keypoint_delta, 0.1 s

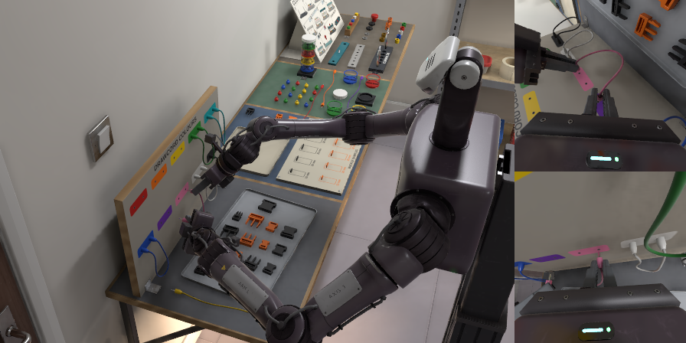R -176 1132 1330, -67 74 6, 34 24 91, 9. L -192 1142 1203, -35 40 84, -30 80 -51, 10. Base. Camera 1276, 0 63 78, 100 0 0

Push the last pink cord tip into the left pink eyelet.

R499500500503500509496496492 L500499500502492505497508495
